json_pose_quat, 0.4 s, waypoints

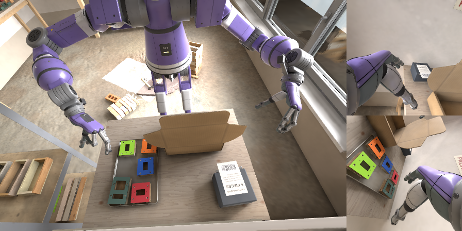R 488 -297 170, 65 -17 -74, 26 97 0, 96, tips 15 -12 123, 23 106 124, 6 106 125, -10 40 69. L 435 364 191, 24 -66 -71, -96 -26 -9, 96, tips 15 12 123, 21 -106 124, 4 -106 125, -13 -107 122. Base. Camera 743 50 690, -58 -6 -81, 4 99 -10
{"right": {"position": [0.488, -0.297, 0.170], "rotation": [0.355, 0.124, 0.925, -0.046], "gripper": 0.096, "thumb": [0.015, -0.012, 0.123], "index": [0.023, 0.106, 0.124], "middle": [0.006, 0.106, 0.125], "ring": [-0.010, 0.040, 0.069]}, "left": {"position": [0.435, 0.364, 0.191], "rotation": [0.198, 0.724, -0.576, 0.325], "gripper": 0.096, "thumb": [0.015, 0.012, 0.123], "index": [0.021, -0.106, 0.124], "middle": [0.004, -0.106, 0.125], "ring": [-0.013, -0.107, 0.122]}, "base": [0.000, 0.000, 0.000]}

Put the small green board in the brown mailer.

{"right": {"position": [0.463, -0.274, 0.141], "rotation": [0.345, 0.084, 0.934, -0.033], "gripper": 0.083, "thumb": [0.015, -0.001, 0.124], "index": [0.024, 0.097, 0.126], "middle": [0.006, 0.094, 0.125], "ring": [-0.010, 0.040, 0.066]}}
